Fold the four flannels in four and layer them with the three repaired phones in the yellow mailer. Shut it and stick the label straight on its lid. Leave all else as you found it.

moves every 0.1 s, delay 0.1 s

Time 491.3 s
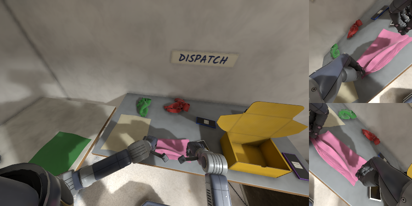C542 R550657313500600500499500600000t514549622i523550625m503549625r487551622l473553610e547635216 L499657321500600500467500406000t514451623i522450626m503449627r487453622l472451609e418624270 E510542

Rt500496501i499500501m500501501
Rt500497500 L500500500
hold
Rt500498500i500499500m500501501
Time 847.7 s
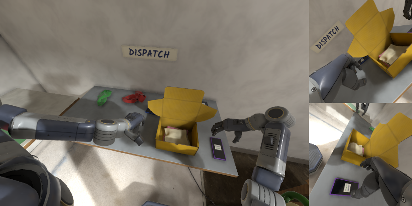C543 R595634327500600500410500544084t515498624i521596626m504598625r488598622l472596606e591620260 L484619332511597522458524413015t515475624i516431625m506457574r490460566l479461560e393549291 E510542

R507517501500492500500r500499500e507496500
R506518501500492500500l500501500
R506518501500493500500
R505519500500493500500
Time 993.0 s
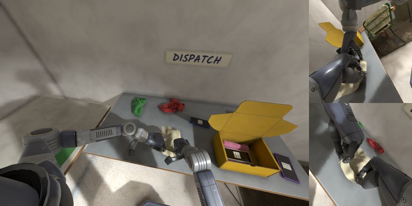C542 R532657317499600506483494598000t516537625i517551626m506545563r490543556l478542551e555636219 L510656318527596498404527507000t514453623i516438625m507455563r490457556l478458551e404591295 E510542

R498509487499500500500 L498508487
R498507489499500500500 L499506489501500501500
R499506491 L499505491
R500504494499500500500 L499503494500500501500
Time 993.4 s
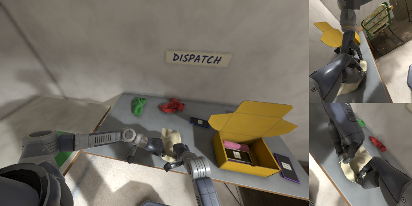C542 R532661312499600504483496598000t516537625i517551626m506545563r490543556l478542551e551634212 L509659313526596498404526507000t514453623i516438625m507455563r490457556l478458551e403593293 E510542

R500502496 L500502496
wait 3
Rt500510497i502491497m500500501r500500501
Rt500501499i500502500m500499505r500498503l501499503
Rt499491500i498515501m500498508r500499505l501498507
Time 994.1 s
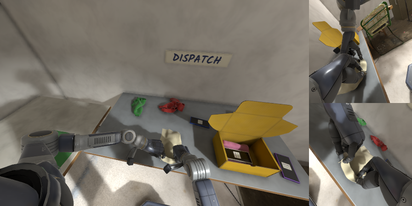C542 R531662311499600503483497598000t516537625i517552626m506545563r490543556l478542551e550634211 L509660312526597498404526507000t514453623i516438625m507455563r490457556l478458551e402592293 E510542

Rt499487500i498520501m500500506r500498505l500498505
Rt499487500i498517499m500500506r500499504l500499503
Rt500493500i500508499m500500505r500500502l500500502
Ri500501499m500499503r500500502
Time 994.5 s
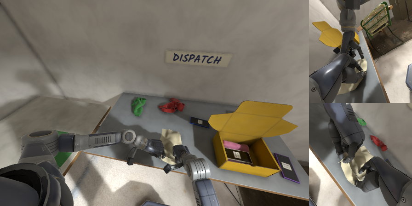C542 R531662311499600503483497598017t515525625i515570626m507544572r490541562l478539557e550634211 L509660312526597498404526507000t514453623i516438625m507455563r490457556l478458551e402592293 E510542

Rm500500502r500500502
Rr500500502l500500501
Rr500500502
hold
Rl501500501
R501497500500499500500
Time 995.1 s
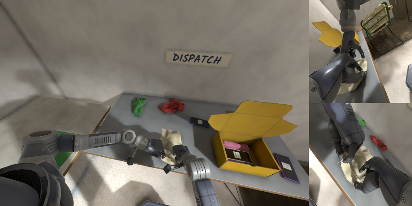C542 R531662311499600503483497598018t515524625i515570625m507543574r490541565l478540559e550634211 L509660312526597498404526507000t514453623i516438625m507455563r490457556l478458551e402592293 E510542

R502492500500497500500
R504485501501496500500
R505481502500495500500
R505481505500493500500
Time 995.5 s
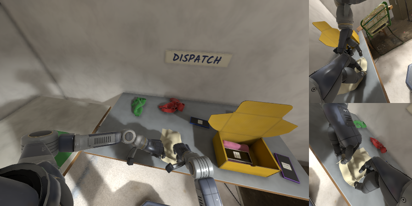C542 R532657312499600504478496598018t515524625i515570625m507543574r490541566l479540560e551634212 L509660312526597498404526507000t514453623i516438625m507455563r490457556l478458551e402592293 E510542

R504485508500490500500
R503489510499489500500
R502491511499489500500
R502492513500488500500
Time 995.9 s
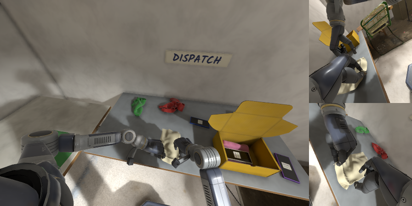C542 R534651316499600503464497593018t515524625i515570625m507543574r490541566l479540560e555636222 L509660312526597498404526507000t514453623i516438625m507455563r490457556l478458551e402592293 E510542

R501492515500488500500
R501493516499488500500
R501495516499488499500
R500496517500488499500
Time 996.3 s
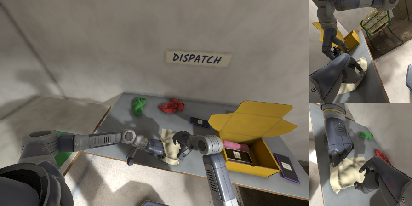C542 R534648324500600501446499584018t515524625i515570625m507543574r490541566l479540560e564636237 L509660312526597498404526507000t514453623i516438625m507455563r490457556l478458551e402592293 E510542

R500496518500488500500e518493528
R500497519499488500500
R500498519499488500500
R499498519500488500500
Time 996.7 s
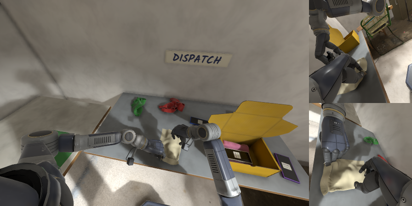C543 R534647332500600500431500572018t515524625i515570625m507543574r490541566l479540560e571632250 L509660312526597498404526507000t514453623i516438625m507455563r490457556l478458551e402592293 E510542

R499499519500488500500
R497501519500488500500
R495504520500489500500
R493507522500489499500
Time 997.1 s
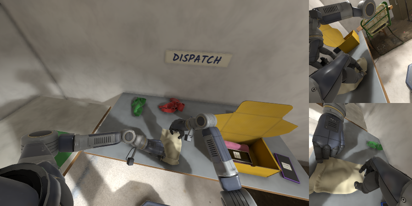C543 R532648341500600499419501559018t515524625i515570625m507543574r490541566l479540560e574627261 L509660312526597498404526507000t514453623i516438625m507455563r490457556l478458551e402592293 E510542

R491510523500488499500
R489512523500488500500
R489513522501489500500
R489513521501490500500
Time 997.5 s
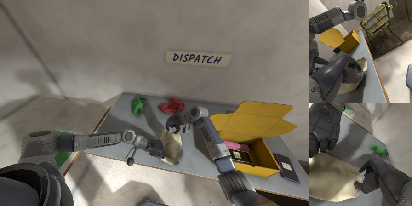C543 R528652351501600499411502545018t515524625i515570625m507543574r490541566l479540560e574621270 L509660312526597498404526507000t514453623i516438625m507455563r490457556l478458551e402592293 E510542

R489512518500491500500 L500499499
R491510515500493500500
R494508511501495500500
R497504506501496499500
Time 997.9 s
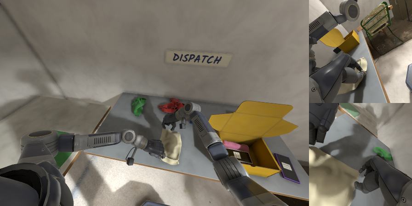C543 R524658359502600499405502532018t515524625i515570625m507543574r490541566l479540560e570614281 L509660312526597498404526507000t514453623i516438625m507455563r490457556l478458551e402592293 E510542

R499501502
hold
hold
hold
R500503499
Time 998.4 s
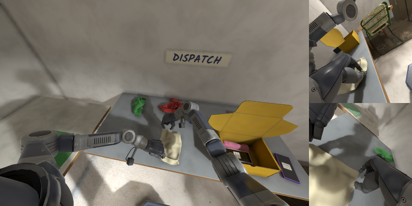C543 R523659360503600500405503531018t515524625i515570625m507543574r490541566l479540560e569613282 L509660312526597498404526507000t514453623i516438625m507455563r490457556l478458551e402592293 E510542

R500507499
R500509499
R500509499500500501500
R500509499
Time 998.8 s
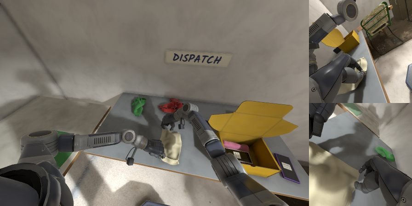C543 R523662360502600499405502531018t515524625i515570625m507543574r490541566l479540560e569613282 L509660312526597498404526507000t514453623i516438625m507455563r490457556l478458551e402592293 E510542

R500509500
R500508500
R500506499
R500504499
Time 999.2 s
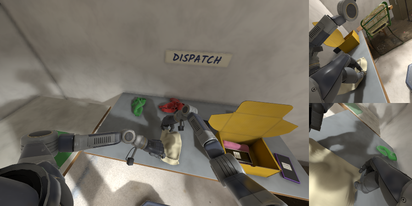C543 R523666360502600499405502531018t515523625i515570625m507543574r490541566l479540560e568613282 L509660312526597498404526507000t514453623i516438625m507455563r490457556l478458551e402592293 E510542

hold
hold
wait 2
Rt499506500i500495500
hold
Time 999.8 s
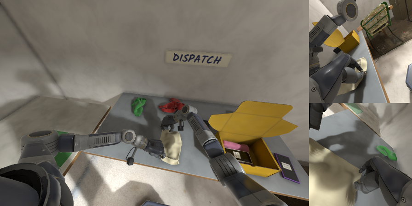C542 R523666361502600500405502531018t516523625i515570625m507543574r490541566l479540560e568613282 L509660312526597498404526507000t514453623i516438625m507455563r490457556l478458551e402592293 E510542

Ri500495500
Rt500507500i500494500
Rt500507499i500495500
Rt500507499i501494500
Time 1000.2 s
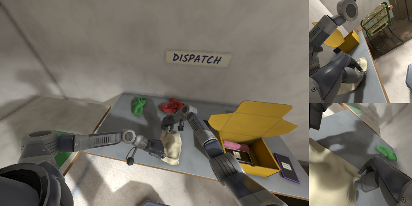C542 R523666361502600500405502531010t515528625i515562626m507543574r490541566l479540560e568613282 L509660312526597498404526507000t514453623i516438625m507455563r490457556l478458551e402592293 E510542

Rt500501499i501494500
Ri501494500
Ri501494500
Ri501493499
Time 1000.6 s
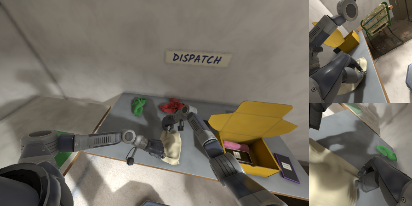C543 R523666361502600500405502531007t515528624i516557626m507543575r490541566l479540560e568613282 L509660312526597498404526507000t514453623i516438625m507455563r490457556l478458551e402592293 E510542

Ri501492499
Ri501493498
Ri501494499
hold
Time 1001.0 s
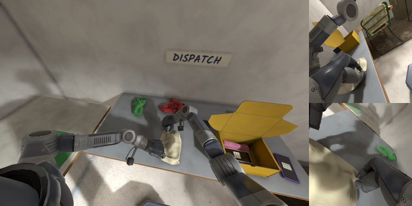C543 R523666361502600500405502531003t515528624i517550625m507543575r490541566l479540560e568613282 L509660312526597498404526507000t514453623i516438625m507455563r490457556l478458551e402592293 E510542

hold
Rt500501500i499501500
Rt500506499i500497499m500500499l500500499
Rt501510498i501493497m500500497r500500497l500500497
Rt501511498i502491497
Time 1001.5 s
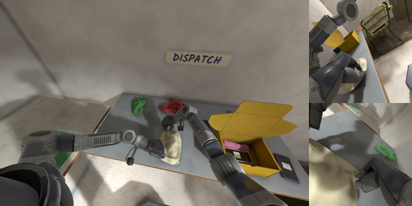C542 R523666361502600500405502531001t515530624i517549625m507543574r490541566l479540559e568613282 L509660312526597498404526507000t514453623i516438625m507455563r490457556l478458551e402592293 E510542

Rm500500497r500500497
Rm500500497r500500497l501500498
Rt501511497i501490496m500500497l501501498
Rt501512497m500500497r500500497l501501498
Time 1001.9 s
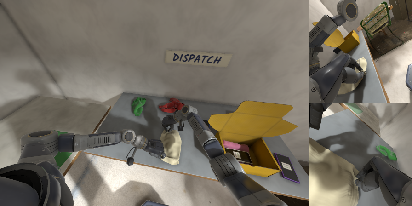C542 R523666361502600500405502531000t515532624i518547624m507543570r490541562l479540556e568613282 L509660312526597498404526507000t514453623i516438625m507455563r490457556l478458551e402592293 E510542

Rm500500497r500500497l500500498
Rm500500497l500500498
Rm500500497r500501497l500500498
Rm500500497l500501498
R500501498 L500499499
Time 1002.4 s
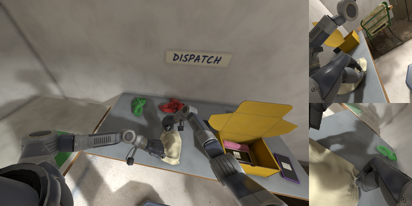C542 R523666361502600500405502531000t514532624i517547624m507544566r491541558l479540553e568613282 L509660312526597498404526507000t514453623i516438625m507455563r490457556l478458551e402592293 E510542

R500497498500500501500m500501498r499501499l500501499 L500496499
R499492499500500502500l500501499 L499493498
R498487500501500502500r499501499 L498490497
R497482500501500503500m500501499r500501499 L498487497500501500500e496490502
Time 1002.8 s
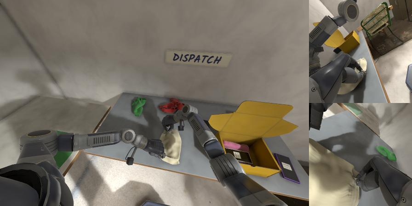C543 R523665360501600499405501531000t514533624i517547624m507544563r490542557l478542551e568613282 L509658312526597498404526507000t514453623i516438625m507455563r490457556l478458551e402591293 E510542

R497479500501500503500 L498484497
R497477501501500503500 L497482497
R497475502501500504500 L497481498
R497474501501500504500 L497480498500501500500
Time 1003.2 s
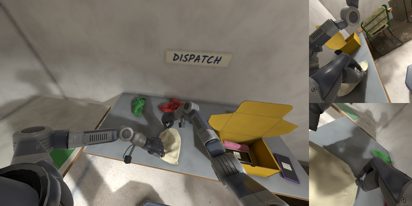C543 R521655362496600501405496531000t514533624i517547624m507545562r490543556l478542551e569612283 L507651311526597498404526507000t514453623i516438625m507455563r490457556l478458551e399585293 E510542

R497473501501500504500 L497479498e496488501
R496473501501500503500 L497478498e496486501
R496473501502500503500 L498477499e495487500
R496473501501500503500 L498477500500501499500e496488500
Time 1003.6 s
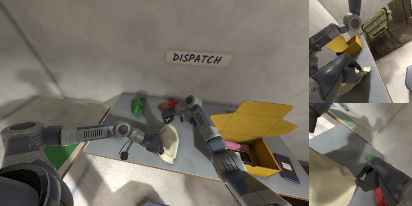C543 R519643363491600503405490531000t514533624i517547624m507545562r490543556l478542551e569610284 L506642311526597498404526508000t514453623i516438625m507455563r490457556l478458551e396579293 E510542

R496474501501500503500 L498476500e496487500
R495473501501500503500 L497476499e496490498
R496474501501500503500 L497476499e496490498
R496473501501500503500e503489508 L498475499e497488499
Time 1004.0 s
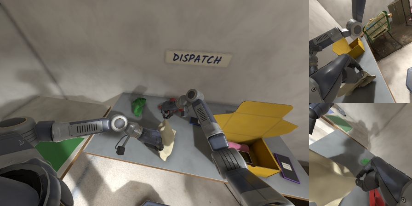C543 R517633363487599504406486531000t514533624i517547624m507545562r490543556l478542551e570608286 L504632311526596497404526509000t515453623i516438625m507455563r490457556l478458551e395575293 E510542

R496473501501500503500 L498475500e497488499
R497474501 L498475500500501499500e496488498
R496474500501500503500 L498475499e497490498
R496473500501500503500 L498475499e497491498
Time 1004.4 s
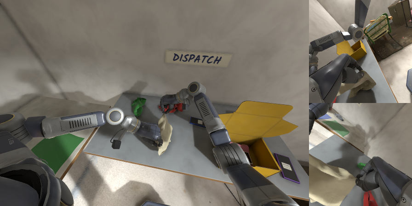C543 R515622365483598506406482531000t514533624i517547624m507545562r490543556l478542551e570604289 L503621311527596497404527510000t515453623i516438625m507455563r490457556l478458551e393569292 E510542

R497473501501500503500 L497475499e498492498
R497473501501500503500 L498475499500500499500e499492498
R497473500501500503500 L498474500e498489498
R498473500501500503500 L498474500500500499500e498490498
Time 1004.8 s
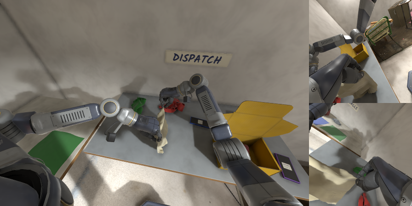C543 R513610365479597507407477530000t514533624i517547624m507545562r490543556l478542551e570600292 L502610311528596497405528510000t515453623i516438625m507455563r490457556l478458551e392565290 E510542

R498474500501500503500 L498474500e498492499
R498474501501500503500e499491504 L498474500500500499500e499491499
R498477500501500503500e498489507 L499476500499500499500e500492499
R498478500 L499478500
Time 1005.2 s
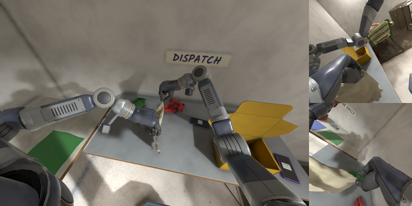C543 R512598366474596509409473530000t514533624i517547624m507545562r490543556l478542551e570595294 L501599312529596497405529510000t515453623i516438625m507455563r490457556l478458551e390560289 E510542

R498480500501500502500 L499481499500500499500
R499484499 L499484499
R500488499500500502500 L500488499
R500492499 L501492499
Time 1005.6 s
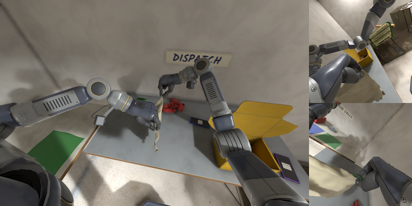C543 R510589367471595510409470530000t514533624i517547624m507545562r490543556l478542551e569591297 L500590312531595497405531510000t515453623i516438625m507455563r490457556l478458551e390557288 E510542

hold
R501499499501500500500
hold
hold
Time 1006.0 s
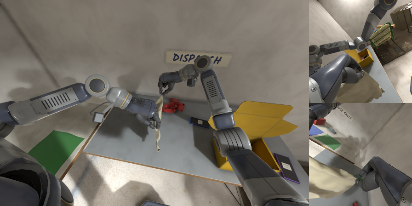C543 R510588367470595510410469529000t514533624i517547624m507545562r490543556l478542551e569591297 L500589312530595497405531510000t515453623i516438625m507455563r490457556l478458551e390557288 E510542

hold
hold
R501499498 L501499499
hold
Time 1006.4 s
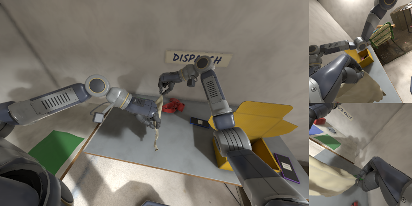C543 R510588367470595510410469529000t514533624i517547624m507545562r490543556l478542551e569591297 L500589312531595497405531510000t515453623i516438625m507455563r490457556l478458551e390557288 E510542

hold
hold
hold
hold
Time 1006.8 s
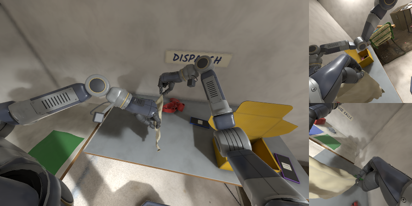C543 R510588367470595510410469529000t514533624i517547624m507545562r490543556l478542551e569591297 L500588312531595497405531510000t515453623i516438625m507455563r490457556l478458551e390557288 E510542

hold
hold
hold
hold
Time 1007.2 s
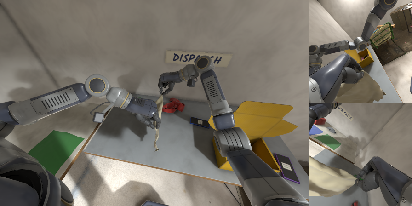C543 R510588367470595510410469529000t514533624i517547624m507545562r490543556l478542551e569591297 L500588312531595497405531510000t515453623i516438625m507455563r490457556l478458551e390557288 E510542

hold
hold
hold
B501502500
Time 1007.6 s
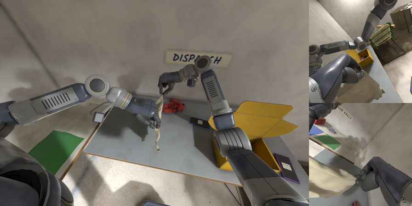C543 R510588367470595510410469529000t514533624i517547624m507545562r490543556l478542551e569591297 L500588312531595497405531510000t515453623i516438625m507455563r490457556l478458551e390557288 E510542

B503512500
B506526500
B508539500
B510547500
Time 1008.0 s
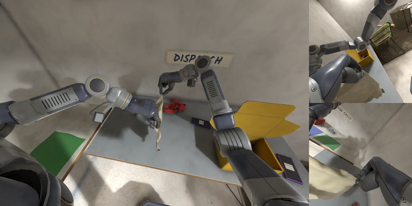C542 R510588367470595510410468529000t514533624i517547624m507545562r490543556l478542551e564591299 L500588313530595497405530510000t515453623i516438625m507455563r490457556l478458551e385557290 E510542

B511550500
B511547500
R504499497500500500500 L504499497 B509538500
B506525500
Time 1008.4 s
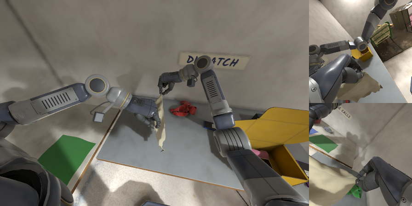C543 R511588367471595510409469529000t514533624i517547624m507545562r490543556l478542551e569591297 L501589312531595497405531510000t515453623i516438625m507455563r490457556l478458551e391557289 E510542

B502511500
hold
hold
hold
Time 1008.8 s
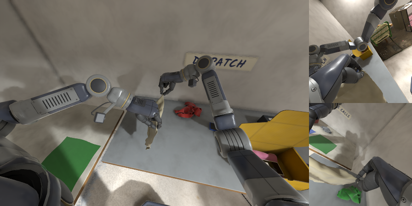C543 R511588366471595510410469529000t514533624i517547624m507545562r490543556l478542551e570591296 L501588312530595497405531510000t515453623i516438625m507455563r490457556l478458551e391556289 E510542

hold
hold
hold
hold
